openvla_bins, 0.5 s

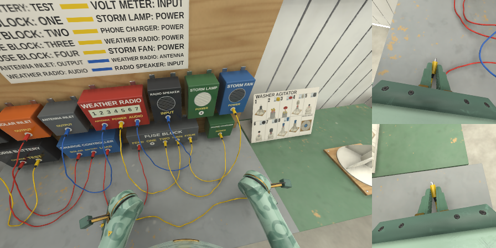R 323 278 598, 56 43 71, 28 71 -64, 11. L -286 360 527, -58 60 55, -12 -73 67, 11. Base. Head 0 47. Camera 1477, 0 -68 -74

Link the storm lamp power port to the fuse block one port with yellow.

95 106 123 128 81 77 1 159 96 134 128 165 168 0 128 128 128 128 128
